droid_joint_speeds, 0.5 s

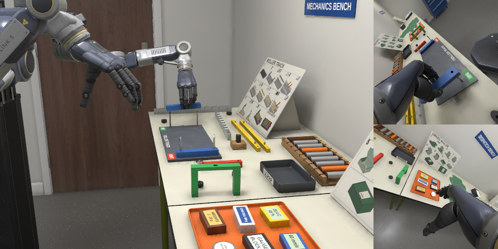R joints 83 81 -46 102 80 -98 10, 419 -418 309, 0 0 -100, 100 0 0, 96, tips 15 -12 123, 21 106 124, 4 106 125, -13 107 122, -28 104 102. L joints 69 72 -70 62 102 -97 -86, 466 409 111, 0 0 -100, -19 98 0, 20, tips 16 -27 124, 21 -63 125, 4 -61 125, -13 -58 121, -27 -58 110. Torso joints 568. Base. Camera 691 -1272 511, -12 95 -28, 99 12 -2

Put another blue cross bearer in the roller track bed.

[0.00, 0.00, 0.00, 0.00, 0.00, 0.00, 0.00, 0.00, 0.000, 0.000, 0.000, 0.000, 0.000, 0.000, 0.000, 0.000, 0.000, 0.000, 0.000, 0.000, 0.000, 0.000, 0.000, -0.06, 0.01, 0.00, -0.11, 0.02, -0.08, -0.13, 0.94, -0.003, 0.000, 0.000, 0.000, 0.000, 0.000, 0.000, 0.000, 0.000, 0.001, -0.002, 0.001, 0.000, 0.000, 0.000, 0.000, 0.000, 0.000, 0.000]
